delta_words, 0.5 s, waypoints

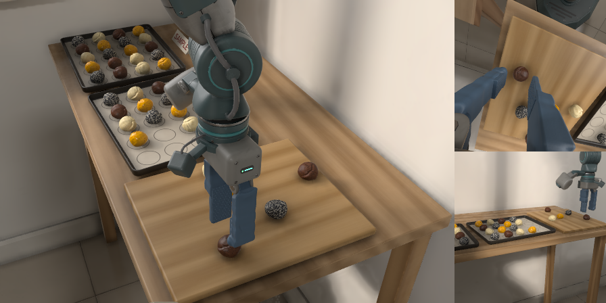R -7 488 508, -1 100 0, -49 0 87, 43. Camera 555, 0 59 80, 100 0 0

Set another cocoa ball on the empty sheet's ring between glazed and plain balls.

R right 1 down 35 near 2 tipaway 0
